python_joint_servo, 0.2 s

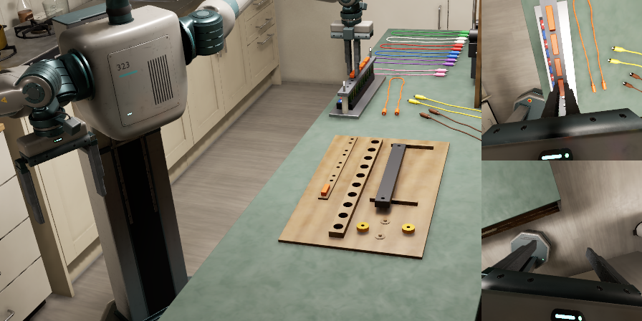R joints 125 70 -107 121 108 -97 51, 456 -392 268, 0 0 -100, 0 -100 0, 128. L joints 83 126 -89 106 -87 84 -83, 151 749 117, 0 0 -100, 89 45 0, 13. Torso joints 705. Base. Camera 1668 -799 960, -73 50 -47, 61 78 -11
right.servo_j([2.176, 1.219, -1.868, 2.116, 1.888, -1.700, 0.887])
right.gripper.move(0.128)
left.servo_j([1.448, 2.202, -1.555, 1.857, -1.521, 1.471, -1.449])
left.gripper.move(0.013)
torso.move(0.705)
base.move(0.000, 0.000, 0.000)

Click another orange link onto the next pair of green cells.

left.servo_j([1.450, 2.201, -1.559, 1.855, -1.523, 1.468, -1.451])
left.gripper.move(0.000)
